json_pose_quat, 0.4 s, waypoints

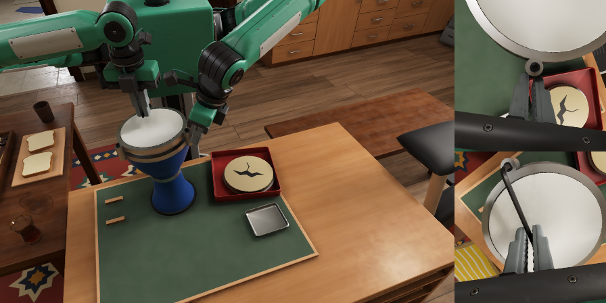R 456 -66 322, 0 2 -100, 29 96 2, 7. L 532 48 272, -16 -31 -94, -88 47 0, 5. Base. Camera 1113 7 753, -72 14 -68, 23 97 -4
{"right": {"position": [0.456, -0.066, 0.322], "rotation": [0.000, -0.145, -0.989, -0.008], "gripper": 0.007}, "left": {"position": [0.532, 0.048, 0.272], "rotation": [0.153, 0.507, -0.843, 0.092], "gripper": 0.005}, "base": [0.000, 0.000, 0.000]}

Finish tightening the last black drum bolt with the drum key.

{"right": {"position": [0.459, -0.059, 0.319], "rotation": [-0.001, -0.100, -0.995, -0.002], "gripper": 0.001}, "left": {"position": [0.530, 0.049, 0.271], "rotation": [0.153, 0.505, -0.845, 0.088], "gripper": 0.000}}
